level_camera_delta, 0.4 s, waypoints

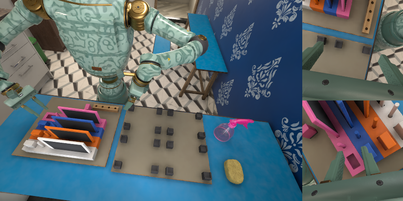R -492 592 368, 49 85 -19, -45 6 -89, 34. L -68 492 399, -41 91 4, 9 0 100, 110. Base. Camera 724, 5 79 61, 100 -7 0

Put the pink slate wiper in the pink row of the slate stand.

R567498555511550508500 L500500500 B500500500
